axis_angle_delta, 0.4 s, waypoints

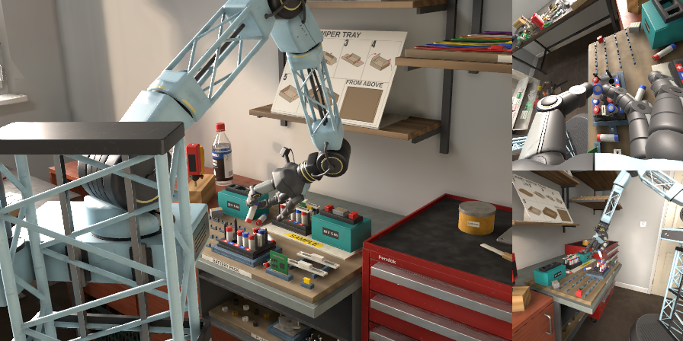R 617 -145 1034, 26 78 -57, 70 -56 -45, 12, tips 0 -19 175, 30 95 176, 0 16 177, -30 97 176. Base. Camera -934 -416 1633, 94 16 -31, 16 -99 -4

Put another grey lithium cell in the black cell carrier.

position: 1.8 2.3 -2.6; rotation: -0.31 -0.66 0.69 28.6; gripper: 0.0; thumb: 0.0 1.5 -0.6; index: 0.0 0.0 -0.1; middle: 0.0 -2.4 -1.1; ring: 0.0 0.0 0.0
base: 0.0 0.0 0.0
